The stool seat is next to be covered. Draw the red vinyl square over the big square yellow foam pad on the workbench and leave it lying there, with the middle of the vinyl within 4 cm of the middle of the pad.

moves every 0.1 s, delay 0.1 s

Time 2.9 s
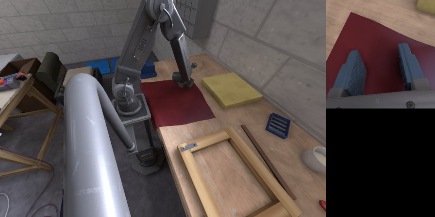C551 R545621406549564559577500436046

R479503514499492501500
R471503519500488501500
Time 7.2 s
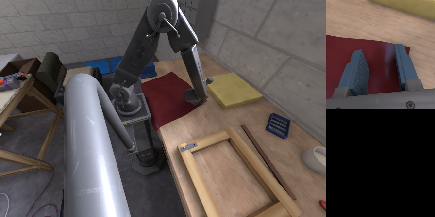C551 R558621370552564557574500432036

R499504500500500501490
R499504500499500501490
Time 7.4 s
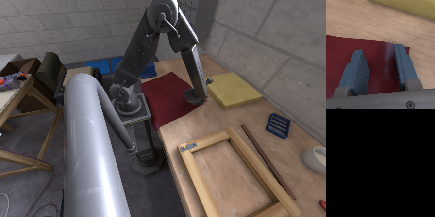C551 R558621370552564557574500432032

R499504500499500501490
R499504500499500501490
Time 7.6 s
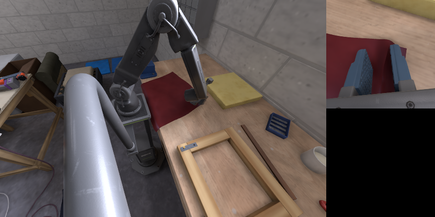C551 R558621370552564557574500432022

R499504500499500500491
R499504500499500500491
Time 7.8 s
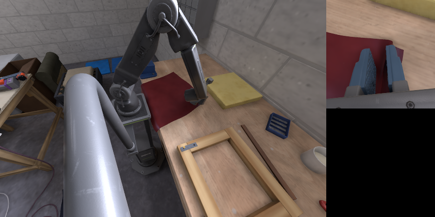C551 R558621370552564557574500432010

R500504500500500501495
hold
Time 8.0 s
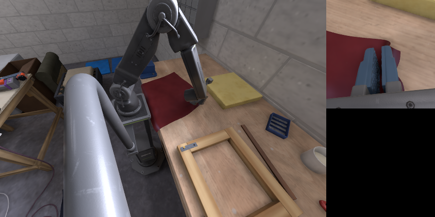C551 R558621370552564557574500432004

hold
hold
